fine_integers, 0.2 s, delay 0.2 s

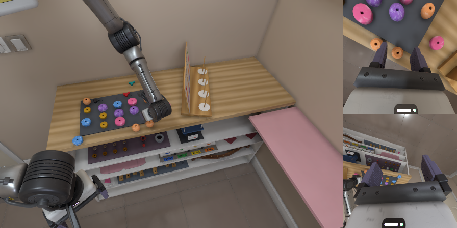R 506 -43 1175, 0 0 -100, 0 -100 0, 94. L 215 371 942, -65 8 -76, 12 99 0, 56. Base. Camera 746 16 1679, -46 45 -76, 69 73 1
50621,-4250,117496,31408,12,11,9400,21477,37136,94220,-1457,-24263,-516,5600,0,0,0

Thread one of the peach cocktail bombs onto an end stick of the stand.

50640,-4225,117502,31416,11,8,9400,20889,37285,92604,-1516,-24041,-544,5600,0,-2,1
